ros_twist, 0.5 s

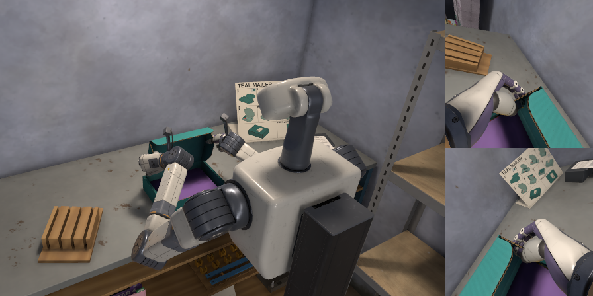R 673 -156 1038, 79 36 -49, 30 -93 -20, 0, tips 14 41 124, 24 55 125, 5 56 127, -10 43 56, -22 42 51. L 674 105 1032, 78 -38 -50, -32 -93 20, 0, tips 16 -40 123, 25 -54 126, 8 -55 125, -10 -43 56, -22 -42 50. Base. Camera -527 625 1923, 69 -49 -54, -53 -84 8

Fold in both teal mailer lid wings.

right_twist: {linear: {x: -0.097, y: 0.000, z: -0.088}, angular: {x: 0.02, y: -0.57, z: 0.09}}
right_gripper: {position: 0.000}
right_thumb: {thumb_x: 0.000, thumb_y: 0.000, thumb_z: 0.000}
right_index: {index_x: 0.000, index_y: 0.000, index_z: 0.000}
right_middle: {middle_x: 0.000, middle_y: 0.000, middle_z: 0.000}
right_ring: {ring_x: 0.000, ring_y: 0.000, ring_z: 0.000}
right_little: {little_x: 0.000, little_y: 0.000, little_z: 0.000}
left_twist: {linear: {x: -0.096, y: 0.004, z: -0.088}, angular: {x: -0.03, y: -0.57, z: -0.08}}
left_gripper: {position: 0.000}
left_thumb: {thumb_x: -0.002, thumb_y: 0.001, thumb_z: 0.002}
left_index: {index_x: 0.000, index_y: 0.000, index_z: 0.000}
left_middle: {middle_x: 0.000, middle_y: 0.000, middle_z: 0.000}
left_ring: {ring_x: 0.000, ring_y: 0.000, ring_z: 0.000}
left_little: {little_x: 0.000, little_y: 0.000, little_z: 0.000}
cmd_vel: {linear: {x: 0.000, y: 0.000}, angular: {z: 0.000}}
